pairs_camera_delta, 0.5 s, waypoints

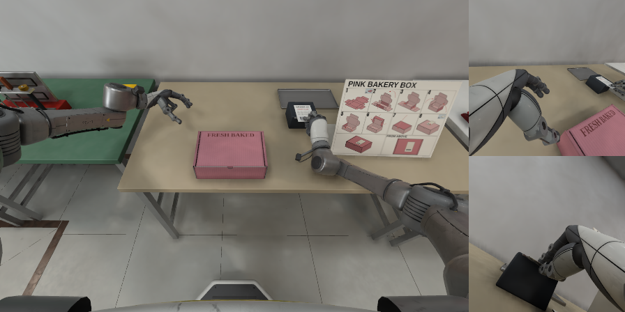R 319 -158 883, 1 -45 90, 1 -90 -45, 0, tips 17 42 135, 26 56 136, 7 57 135, -11 44 71. L -201 -175 802, 73 53 43, -20 77 -60, 81, tips 11 -2 134, 26 -99 135, 7 -100 135, -11 -43 71. Base. Head 0 52. Camera 679, 0 -61 -79

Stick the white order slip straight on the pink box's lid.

R: position x=+0 y=-6 z=-9 rotation rx=-0.3 ry=+0.1 rz=-0.1 thumb thumb_x=+2 thumb_y=+18 thumb_z=-7 index index_x=-2 index_y=-9 index_z=-4 middle middle_x=+0 middle_y=-6 middle_z=-3 ring ring_x=+0 ring_y=+0 ring_z=-6 | L: position x=+0 y=+0 z=+1 grip=+1 thumb thumb_x=+0 thumb_y=+1 thumb_z=+0 index index_x=+0 index_y=+0 index_z=+0 middle middle_x=+0 middle_y=+0 middle_z=+0 ring ring_x=+0 ring_y=+0 ring_z=-1
